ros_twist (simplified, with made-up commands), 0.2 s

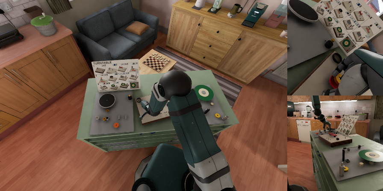R 341 416 92, 0 0 -100, 58 81 0, 22, tips 16 21 124, 15 72 125, 6 43 74. Base. Head 32 58. Camera -2 210 943, 45 28 -85, 53 -85 0

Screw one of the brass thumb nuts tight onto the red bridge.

twist: {linear: {x: 0.034, y: 0.032, z: 0.000}, angular: {x: -0.01, y: 0.00, z: -0.04}}
gripper: {position: 0.023}
thumb: {thumb_x: 0.000, thumb_y: 0.000, thumb_z: 0.000}
index: {index_x: 0.000, index_y: 0.000, index_z: 0.000}
middle: {middle_x: 0.000, middle_y: 0.000, middle_z: 0.000}
cmd_vel: {linear: {x: 0.000, y: 0.000}, angular: {z: 0.00}}
head: {pan: 0.00, tilt: 0.00}
